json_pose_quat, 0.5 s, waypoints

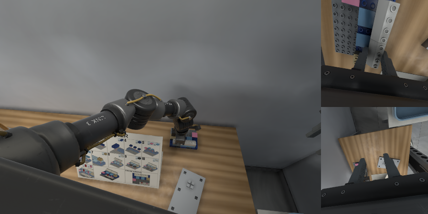R 417 -359 455, 0 0 -100, -97 -22 0, 42. L 518 20 59, 1 0 -100, -99 -15 -1, 31. Base. Head 15 52. Camera 119 19 858, 60 16 -79, 26 -97 0
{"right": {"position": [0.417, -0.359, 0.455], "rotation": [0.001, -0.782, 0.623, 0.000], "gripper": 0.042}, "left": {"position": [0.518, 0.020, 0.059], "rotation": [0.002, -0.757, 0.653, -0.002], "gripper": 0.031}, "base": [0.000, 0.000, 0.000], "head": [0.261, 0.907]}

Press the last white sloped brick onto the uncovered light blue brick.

{"right": {"position": [0.419, -0.359, 0.454]}, "left": {"position": [0.518, 0.020, 0.060], "gripper": 0.042}, "base": [0.000, 0.000, 0.001]}
